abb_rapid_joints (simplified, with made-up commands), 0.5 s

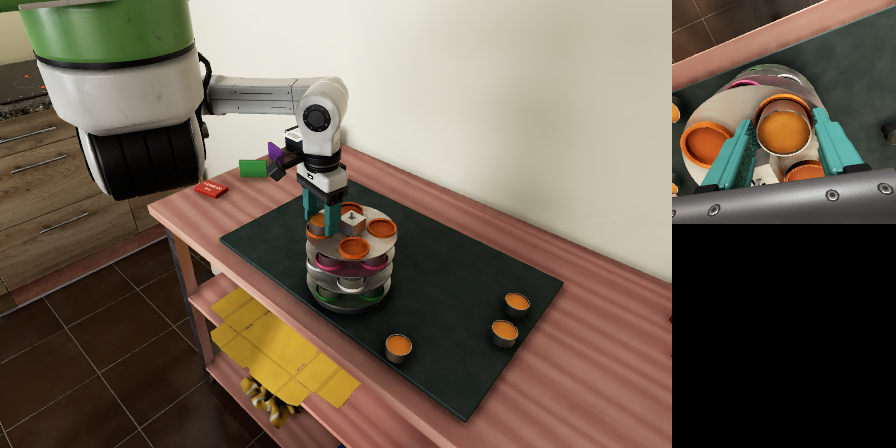R joints -71 78 93 128 -79 -94 -50, 638 38 190, 0 -1 -100, 13 99 -1, 56. Torso joints 522. Base. Camera 165 -450 684, 58 55 -59, 70 -71 2
MoveAbsJ [-70.9,78.3,93.5,128.3,-78.9,-94.3,-49.6], v10, fine, tool0;
g_MoveTo 55.8;
Set_torso [521.9];
Set_base [0.0,0.0,0.0];

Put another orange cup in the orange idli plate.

MoveAbsJ [-70.1,79.5,90.9,129.6,-81.6,-95.7,-51.5], v30, fine, tool0;
g_MoveTo 56.0;
Set_base [0.1,0.1,0.0];
